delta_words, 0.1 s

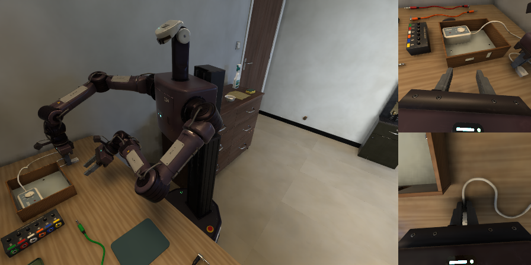R -657 690 770, 0 100 0, -77 0 64, 7. L -479 617 649, -72 57 -40, -49 0 87, 50. Base. Camera 1462, 3 51 86, 100 -6 0

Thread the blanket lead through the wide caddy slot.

R up 10 near 1 tipaway 0 close 7 L right 0 B500500500
